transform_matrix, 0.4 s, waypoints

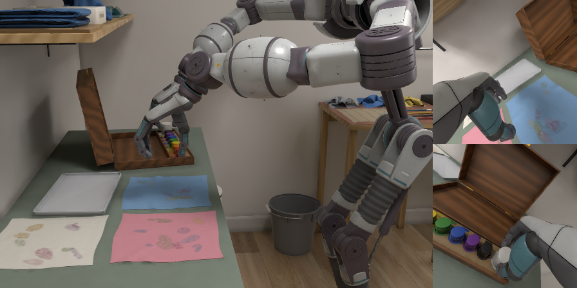R 712 -319 68, -2 0 -100, 99 13 -2, 40, tips 22 26 153, 30 85 154, 5 87 155. L 718 333 155, 0 0 -100, -99 12 0, 66, tips 21 -15 153, 30 -101 154, 5 -101 154. Base. Camera 712 1601 553, -10 -95 -29, -99 11 0
right matrix: -0.129 0.992 -0.017 0.712 0.992 0.129 0.005 -0.319 0.007 -0.016 -1.000 0.068; gripper: 0.040; thumb: 0.022 0.026 0.153; index: 0.030 0.085 0.154; middle: 0.005 0.087 0.155
left matrix: -0.118 -0.993 -0.001 0.718 -0.993 0.118 0.001 0.333 -0.001 0.001 -1.000 0.155; gripper: 0.066; thumb: 0.021 -0.015 0.153; index: 0.030 -0.101 0.154; middle: 0.005 -0.101 0.154
base: 0.000 0.000 0.000

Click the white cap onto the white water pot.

right matrix: -0.129 0.992 -0.017 0.711 0.992 0.129 0.004 -0.320 0.007 -0.017 -1.000 0.051; gripper: 0.025; thumb: 0.022 0.035 0.152; index: 0.030 0.080 0.153; middle: 0.005 0.082 0.153
left thumb: 0.021 -0.014 0.153
